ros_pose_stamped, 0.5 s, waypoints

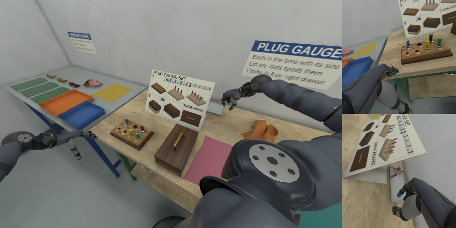R 293 -653 1042, -4 -16 -99, 98 -22 0, 14, tips 15 26 124, 15 68 125, 7 43 74, -10 40 66, -22 39 59. L 638 47 944, -24 -23 -94, -62 78 -3, 96, tips 15 12 123, 21 -106 124, 4 -106 125, -13 -107 122, -28 -104 102. Base. Head -41 41. Camera 113 -56 1452, 56 -50 -66, -66 -75 0
right_pose: {position: {x: 0.2933, y: -0.6534, z: 1.0423}, orientation: {x: 0.778, y: 0.622, z: -0.064, w: 0.052}}
right_gripper: {position: 0.0144}
right_thumb: {thumb_x: 0.0146, thumb_y: 0.0259, thumb_z: 0.1245}
right_index: {index_x: 0.0149, index_y: 0.0677, index_z: 0.1252}
right_middle: {middle_x: 0.0066, middle_y: 0.0430, middle_z: 0.0741}
right_ring: {ring_x: -0.0097, ring_y: 0.0398, ring_z: 0.0656}
right_little: {little_x: -0.0216, little_y: 0.0388, little_z: 0.0592}
left_pose: {position: {x: 0.6375, y: 0.0474, z: 0.9440}, orientation: {x: 0.324, y: -0.931, z: 0.068, w: 0.152}}
left_gripper: {position: 0.0960}
left_thumb: {thumb_x: 0.0151, thumb_y: 0.0120, thumb_z: 0.1231}
left_index: {index_x: 0.0211, index_y: -0.1057, index_z: 0.1242}
left_middle: {middle_x: 0.0040, middle_y: -0.1062, middle_z: 0.1253}
left_ring: {ring_x: -0.0125, ring_y: -0.1069, ring_z: 0.1215}
left_little: {little_x: -0.0281, little_y: -0.1044, little_z: 0.1022}
base: {forward: 0.0000, left: 0.0000, turn_left: 0.000}
head: {pan: -0.722, tilt: 0.723}

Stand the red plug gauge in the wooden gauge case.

right_pose: {position: {x: 0.3477, y: -0.6814, z: 1.0160}, orientation: {x: 0.558, y: 0.825, z: -0.048, w: 0.069}}
right_gripper: {position: 0.0138}
right_thumb: {thumb_x: 0.0147, thumb_y: 0.0260, thumb_z: 0.1245}
right_index: {index_x: 0.0145, index_y: 0.0671, index_z: 0.1259}
right_middle: {middle_x: 0.0063, middle_y: 0.0431, middle_z: 0.0740}
right_ring: {ring_x: -0.0098, ring_y: 0.0398, ring_z: 0.0657}
right_little: {little_x: -0.0214, little_y: 0.0388, little_z: 0.0592}
left_pose: {position: {x: 0.6375, y: 0.0477, z: 0.9440}, orientation: {x: 0.324, y: -0.931, z: 0.069, w: 0.153}}
base: {forward: 0.0001, left: 0.0000, turn_left: 0.000}
